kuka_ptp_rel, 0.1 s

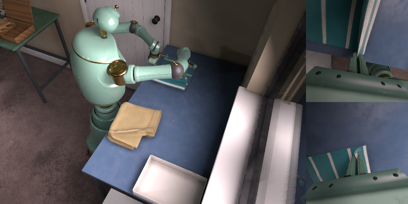R joints 108 33 -115 88 -114 86 -98, 556 -211 106, 8 -10 -99, -79 -62 0, 5. L joints 85 9 -86 99 115 -115 76, 408 -28 105, 0 0 -100, -79 -62 0, 5. Torso joints 297. Base. Camera -219 -1207 1338, 29 56 -77, 89 -46 0

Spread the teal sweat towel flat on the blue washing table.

R: PTP_REL {A1 -0.81, A2 -0.98, A3 0.05, A4 -1.43, A5 -0.12, A6 -0.59, A7 0.05}
R: GRIP(6.5)
L: PTP_REL {A1 -0.74, A2 0.41, A3 0.06, A4 -0.61, A5 -0.96, A6 0.33, A7 -1.23}
L: GRIP(5.8)
